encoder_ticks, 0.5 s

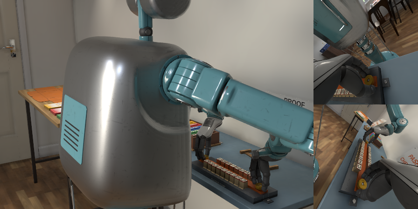R joints 69 58 -90 120 67 -38 -8, 396 -145 47, 1 1 -100, 34 94 2, 34, tips 15 22 124, 24 72 126, 6 71 125. L joints 83 35 -99 88 115 -79 -105, 397 149 47, -2 -1 -100, 87 48 -2, 35, tips 15 -21 125, 24 -72 125, 6 -71 125. Torso joints 255. Base. Camera -433 -982 589, 47 85 -24, 87 -49 -3
2834,2713,1026,3416,2813,1612,1956,34,15,22,124,24,72,126,6,71,125,2993,2448,927,3051,3360,1151,854,35,15,-21,125,24,-72,125,6,-71,125,255,0,0,2048

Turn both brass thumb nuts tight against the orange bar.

2907,2571,1027,3172,3294,1331,1150,34,15,22,124,23,72,126,6,71,125,2968,2642,920,3261,3266,1516,1336,35,15,-21,125,23,-72,125,6,-72,125,255,0,0,2048
